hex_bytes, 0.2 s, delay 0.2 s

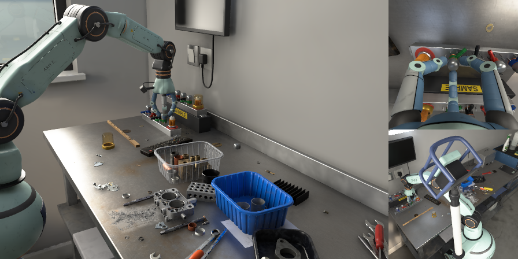R -116 427 1377, 1 100 1, -10 -1 100, 29, tips 0 -22 147, 19 11 147, -20 11 147. Base. Camera 488, 0 34 94, 100 -1 0

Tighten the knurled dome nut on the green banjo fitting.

8017FA8027E2806250CBA800800800800800800800800800800800800
